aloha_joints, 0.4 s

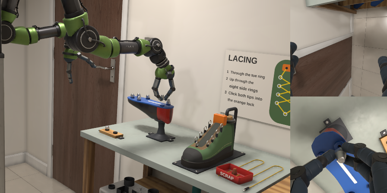R joints -11 14 77 -17 -55 -153, 615 -146 982, 0 -1 -100, -98 19 0, 8, tips 0 -12 145, 12 13 146, -12 12 146. L joints 9 -24 126 0 -110 0, 362 263 1037, 53 8 -85, -84 -13 -53, 126, tips 0 75 145, 12 -74 147, -12 -74 147. Torso joints 845. Base. Camera -214 -1496 1287, 47 86 -19, 88 -47 6
[0.152, -0.419, 2.201, 0.002, -1.918, -0.002, 1.00, 0.000, 0.075, 0.145, 0.012, -0.074, 0.147, -0.012, -0.074, 0.147, -0.190, 0.250, 1.352, -0.299, -0.961, -2.674, 0.06, 0.000, -0.012, 0.145, 0.012, 0.013, 0.146, -0.012, 0.012, 0.146, 0.845, 0.000, 0.000, 0.000]

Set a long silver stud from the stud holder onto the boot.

[0.152, -0.418, 2.200, 0.002, -1.918, -0.001, 1.00, 0.000, 0.075, 0.145, 0.012, -0.074, 0.147, -0.012, -0.074, 0.147, -0.191, 0.248, 1.347, -0.304, -0.952, -2.668, 0.00, 0.000, -0.007, 0.144, 0.012, 0.010, 0.145, -0.012, 0.008, 0.145, 0.845, 0.000, 0.000, 0.000]
